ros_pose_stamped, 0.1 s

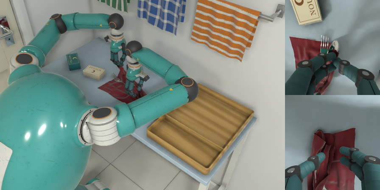R 458 -49 52, 2 -1 -100, -100 1 -2, 29, tips 0 -24 145, 12 22 147, -12 22 147. L 522 114 97, 4 -1 -100, 100 -1 4, 0, tips 0 9 145, 12 -1 146, -12 2 145. Base. Camera -294 -730 966, 56 47 -68, 65 -76 1
right_pose: {position: {x: 0.4583, y: -0.0487, z: 0.0525}, orientation: {x: -0.704, y: 0.710, z: -0.011, w: 0.005}}
right_gripper: {position: 0.0287}
right_thumb: {thumb_x: 0.0000, thumb_y: -0.0235, thumb_z: 0.1454}
right_index: {index_x: 0.0115, index_y: 0.0222, index_z: 0.1469}
right_middle: {middle_x: -0.0115, middle_y: 0.0224, middle_z: 0.1471}
left_pose: {position: {x: 0.5222, y: 0.1136, z: 0.0970}, orientation: {x: 0.709, y: 0.705, z: 0.014, w: 0.017}}
left_gripper: {position: 0.0000}
left_thumb: {thumb_x: 0.0000, thumb_y: 0.0090, thumb_z: 0.1447}
left_index: {index_x: 0.0115, index_y: -0.0013, index_z: 0.1455}
left_middle: {middle_x: -0.0115, middle_y: 0.0023, middle_z: 0.1453}
base: {forward: 0.0000, left: 0.0000, turn_left: 0.000}

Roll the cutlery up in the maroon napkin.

right_pose: {position: {x: 0.4583, y: -0.0486, z: 0.0526}, orientation: {x: -0.704, y: 0.710, z: -0.011, w: 0.005}}
right_thumb: {thumb_x: 0.0000, thumb_y: -0.0235, thumb_z: 0.1458}
right_index: {index_x: 0.0115, index_y: 0.0218, index_z: 0.1467}
right_middle: {middle_x: -0.0115, middle_y: 0.0219, middle_z: 0.1469}
left_pose: {position: {x: 0.5279, y: 0.1146, z: 0.0970}, orientation: {x: 0.709, y: 0.705, z: 0.012, w: 0.015}}
left_thumb: {thumb_x: 0.0000, thumb_y: 0.0034, thumb_z: 0.1424}
left_index: {index_x: 0.0115, index_y: 0.0036, index_z: 0.1434}
left_middle: {middle_x: -0.0115, middle_y: 0.0057, middle_z: 0.1436}
base: {forward: 0.0002, left: 0.0000, turn_left: 0.000}
